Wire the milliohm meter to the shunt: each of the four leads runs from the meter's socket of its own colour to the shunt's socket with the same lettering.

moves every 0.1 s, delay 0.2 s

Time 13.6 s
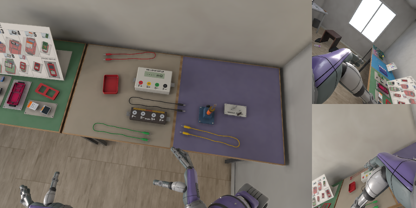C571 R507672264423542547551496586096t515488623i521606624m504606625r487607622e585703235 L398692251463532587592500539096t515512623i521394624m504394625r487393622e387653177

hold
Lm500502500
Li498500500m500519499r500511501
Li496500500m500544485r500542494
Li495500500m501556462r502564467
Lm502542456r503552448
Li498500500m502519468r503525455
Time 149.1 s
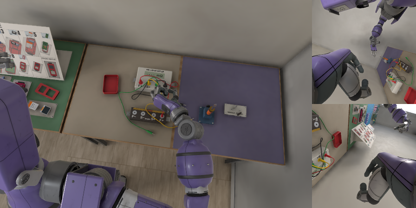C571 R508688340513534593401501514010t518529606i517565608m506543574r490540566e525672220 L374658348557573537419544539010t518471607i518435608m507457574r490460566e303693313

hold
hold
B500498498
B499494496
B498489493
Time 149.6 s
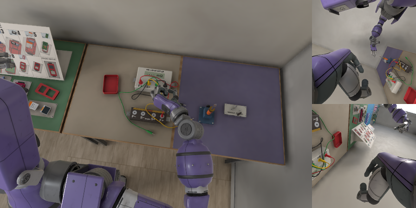C571 R508688340513534593401501514010t518529606i517565608m506543574r490540566e525672220 L374658348557573537419544539010t518471607i518435608m507457574r490460566e303693313

R502500499 B497485491
B496481489
B495478487
B494475485
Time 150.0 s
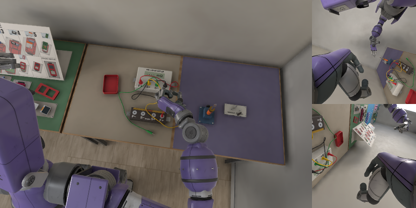C571 R514688336515534593401501516010t518529606i517565608m506543574r490540566e528672216 L380658347558573536420544541010t518471607i518435608m507457574r490460566e308693314

B494472484
B493469482
B493467480
B492465479
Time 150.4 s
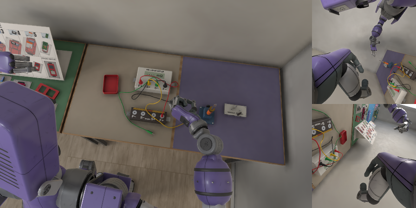C571 R530688326520534592402501520010t518529606i517565608m506543574r490540566e540672204 L397658344560573533422544545010t518471607i518435608m507457574r490460566e326693314

B492464478
B492463477
B491462477
B491461477
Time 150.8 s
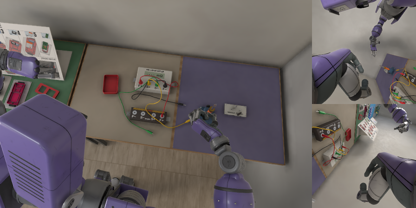C571 R548688314525534591403501526010t518529606i517565608m506543574r490540566e549672193 L416658339561573529425544549010t518471607i518435608m507457574r490460566e341693313

B491461477
B492462477
B492463478
B492464479
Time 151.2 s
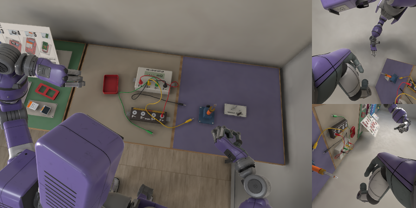C571 R571688295532534589406501533010t518529606i517565608m506543574r490540566e564672172 L441658330563573524429544555010t518471607i518435608m507457574r490460566e367693310

B492467480
B493468480
B494470482
B494472484
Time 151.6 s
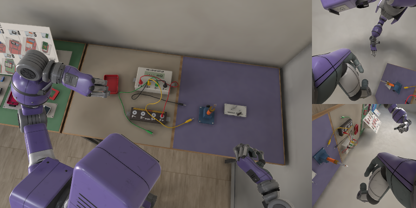C571 R587688281537534587408501538010t518529606i517565608m506543574r490540566e572672161 L459658323565573521432544559010t518471607i518435608m507457574r490460566e381693307

B495476486
B495479487
B496483489
B497487492
